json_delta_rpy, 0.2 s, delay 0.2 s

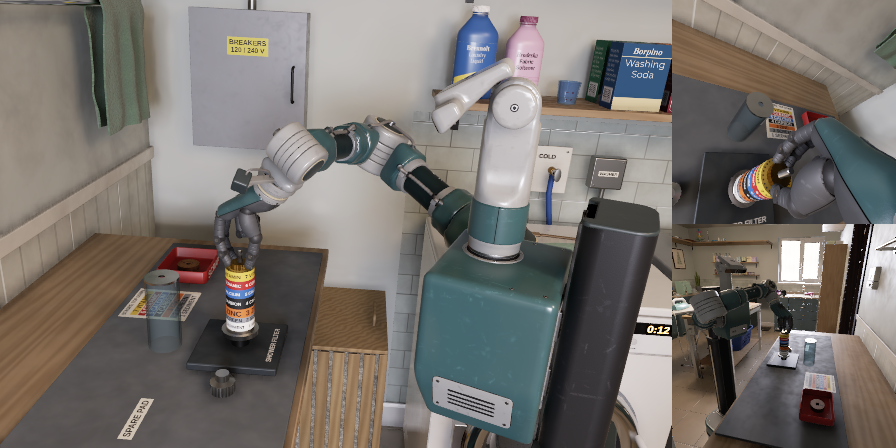R 456 28 184, 0 1 -100, 99 -12 -1, 22, tips 11 27 124, 24 62 125, 5 66 126, -9 40 60, -21 40 55. Base. Camera -74 754 580, 41 -84 -34, -89 -45 5

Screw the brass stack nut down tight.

{"arm": {"grip": 0.07, "thumb": {"thumb_x": -3.0, "thumb_y": -13.6, "thumb_z": 6.8}, "index": {"index_x": 1.2, "index_y": 6.0, "index_z": 2.4}, "middle": {"middle_x": -0.3, "middle_y": 6.9, "middle_z": 3.5}, "little": {"little_x": 0.0, "little_y": 0.6, "little_z": -1.0}}}
